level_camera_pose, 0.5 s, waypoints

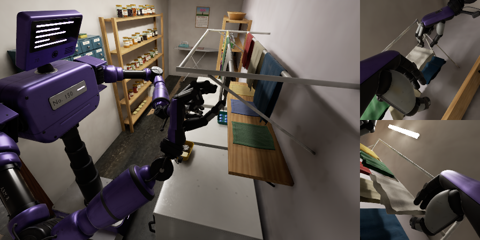R 146 296 601, 88 -42 23, -45 -58 68, 41, tips 26 48 217, 41 115 220, 11 115 219, -18 70 115, -37 68 104. L 135 544 882, 95 2 -32, 13 89 44, 41, tips 27 -48 217, 42 -115 219, 11 -115 219, -17 -70 115, -37 -68 104. Camera 936, 2 56 83, 100 -3 0
R536574400588458523455442568041t500500500i500500500m500500500r500500500l500500500 L534636471595502468513589544041t500500500i500500500m500500500r500500500l500500500

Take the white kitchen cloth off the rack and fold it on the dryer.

R537574400589459521457442569040t500501500m500500499 L546607460574462445565561545041i500500501
